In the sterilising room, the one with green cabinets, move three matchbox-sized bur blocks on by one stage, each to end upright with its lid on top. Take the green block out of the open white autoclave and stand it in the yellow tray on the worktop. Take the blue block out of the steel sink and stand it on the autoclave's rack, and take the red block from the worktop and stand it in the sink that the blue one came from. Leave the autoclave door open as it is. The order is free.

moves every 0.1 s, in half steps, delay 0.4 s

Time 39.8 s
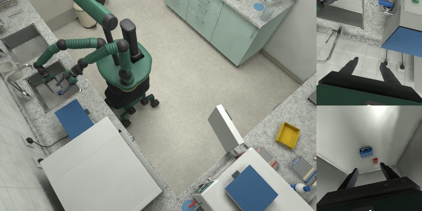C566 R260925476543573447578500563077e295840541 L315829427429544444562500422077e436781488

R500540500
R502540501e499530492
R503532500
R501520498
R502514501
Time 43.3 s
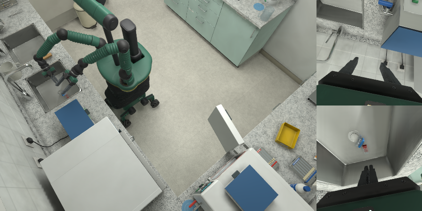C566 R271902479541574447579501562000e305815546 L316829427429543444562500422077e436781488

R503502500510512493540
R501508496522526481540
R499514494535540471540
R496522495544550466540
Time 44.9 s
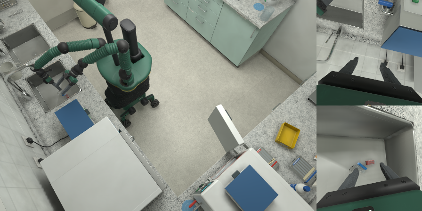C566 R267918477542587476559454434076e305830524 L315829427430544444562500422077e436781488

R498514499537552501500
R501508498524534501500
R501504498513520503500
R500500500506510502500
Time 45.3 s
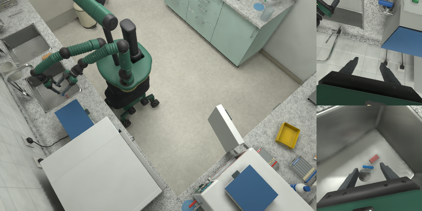C566 R265923476538592490515483403076e307837517 L315829427430544444562500422077e436781488

R502498501503504500500
hold
hold
hold
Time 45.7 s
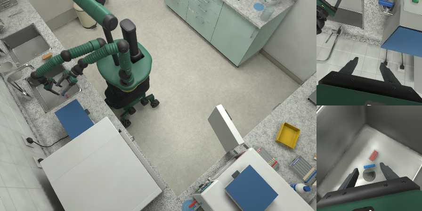C566 R265926476536593497492500400076e308842514 L315829426429544444562500422077e436781488

R502506501
R502516501499500502500
R502532501
R502544501499502502500
R502546501
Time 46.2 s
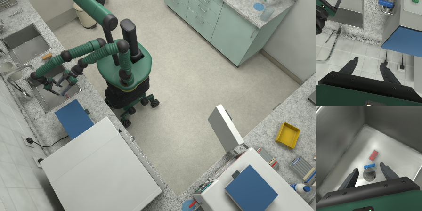C566 R265926476536593497491500400076e307843514 L315829426429544444562500422077e436781488

R500536500
R502526501
R502516501
R502506501
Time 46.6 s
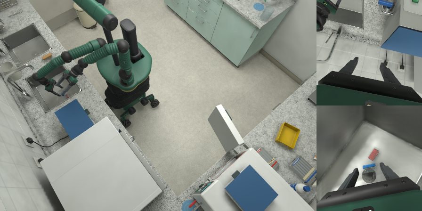C566 R265933476536593496490500400076e307846513 L316829427429544444562500422077e436781488

R502500501
hold
R502496501500500500460
R502496501500500500460
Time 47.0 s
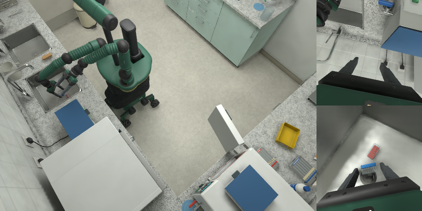C566 R265939476535593496490500401076e306850513 L315829427429544444562500422077e436781488

R502496501500500500460
R503496500500500500460
R503496500500500500490
R502496501500500500490
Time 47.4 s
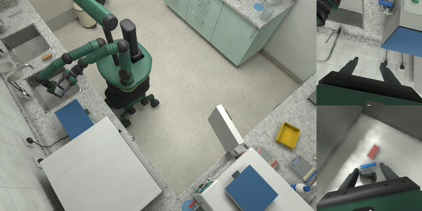C566 R264940476535593496490500401069e306850513 L315829427429544444562500422077e436781488

R503496502500500500490
hold
hold
hold
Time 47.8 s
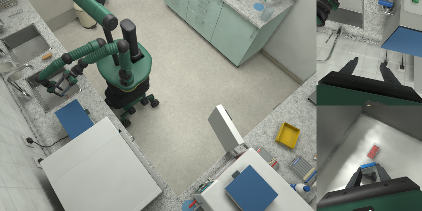C566 R264940476536593496490500401049e306851514 L315829427429544444562500422077e436781488

hold
hold
R502480501
R502462501499500502500
R502442504497500508500e523434490
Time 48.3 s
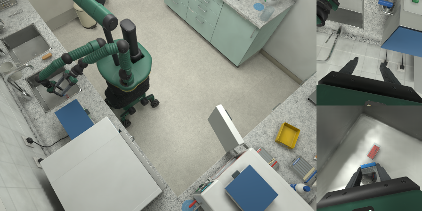C566 R265940476536593496490500401049e306850514 L315829427429544444562500422077e436781488

R504432508495500516500
R505436514493500530500
R504446521492500540500
R504440528490498546500
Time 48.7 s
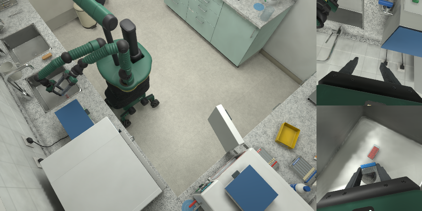C566 R264935476535594495490499401049e306847514 L315829426430544444562500422077e436781488

R500426536490496550500
R500408540491494551500
R500392540492492550500
R499386534493490545500
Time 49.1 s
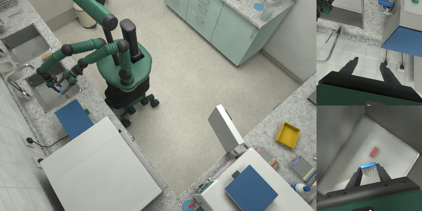C566 R264923479512599488491489401049e318822512 L315829426430544444562500422077e436781488

R497386528495488539500
R497406518498490529500
R497438510499494517500
R498466503500498510500
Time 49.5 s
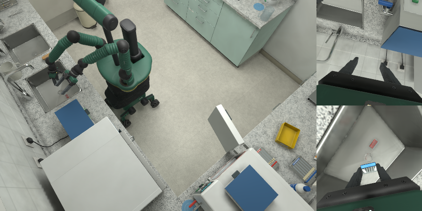C566 R264903487476595479502479402049e338796523 L316829426430544444562500422077e436781488

R499482502501498506500
R500490500
R500494503
hold
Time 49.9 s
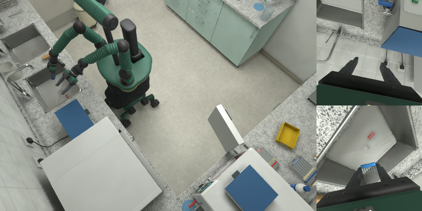C566 R263886490460588475512478403049e351786536 L316829427429544444562500422077e436781488

hold
R503496500
R506490499502494504500
R506480499504488508500
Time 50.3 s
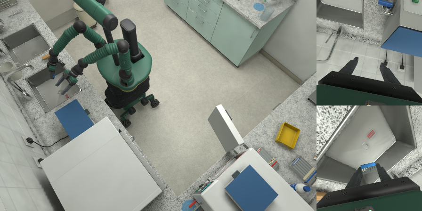C566 R263884490459588475513479403049e352786537 L316829426429544444562500422077e436781488

R510466497506476512500
R514454495508464516500
R518446496510456520500
R519440495510454523500
R519436492505454524500
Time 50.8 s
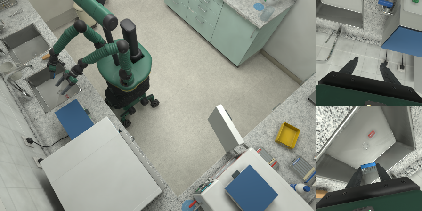C566 R263883490458587474518481404049e353785538 L315829426429544444562500422077e436781488

R520436490499456524500
R521432489489456524500
R523430487482458524500
R523432487479460521500
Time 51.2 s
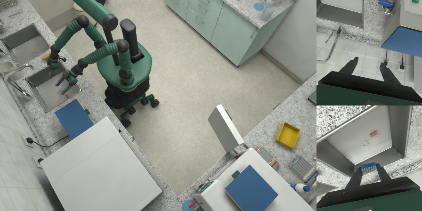C566 R266872489454582466548491413049e358782548 L315829426429544444562500422077e436781488

R521438489479464521500e508502552
R514452491482474517500e501504541
R508470496490486510500
R506484499496492505500
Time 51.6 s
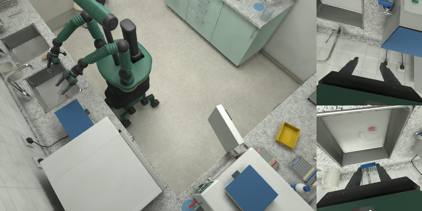C566 R270859487454571447574498433049e364781561 L316829426429544444562500422077e436781488

R506492499498496503500
R504494498
hold
hold
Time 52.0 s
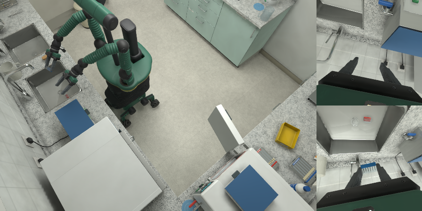C566 R273849485459558430586499449049e365781569 L315829427429544444562500422077e436781488

hold
B499501502
B497503508
R504496501 B494506517
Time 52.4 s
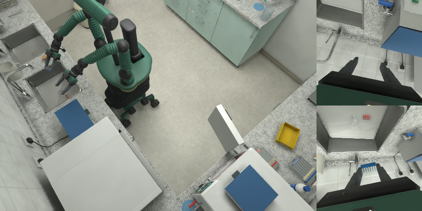C566 R274848485459557429587500450049e365781570 L315829427429544444562500422077e436781488

B490509526
B486512535
B483515543
B480517550
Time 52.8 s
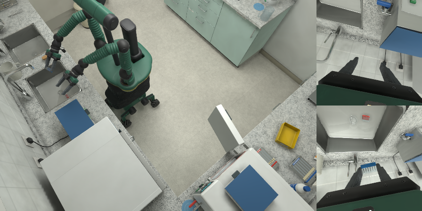C566 R275849482460557428588500452049e365781569 L318830425431544443564500423077e437781488

B477519557
B475521563
B473523569
B471524573
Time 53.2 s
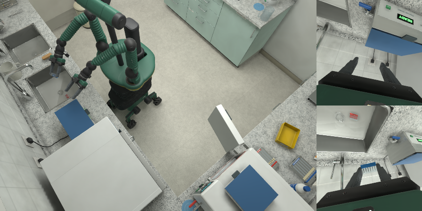C566 R291848466469557424593500462049e369781564 L340829415438544435572500431077e450781491

B469525576
B468526579
B468526580
B468526580
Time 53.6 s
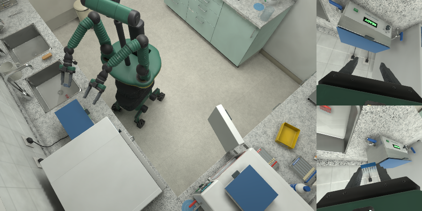C566 R321849444485557419598500481049e378781555 L379830403452544424584500446077e471781499

B468526579
B469526578
B470525575
B472523571
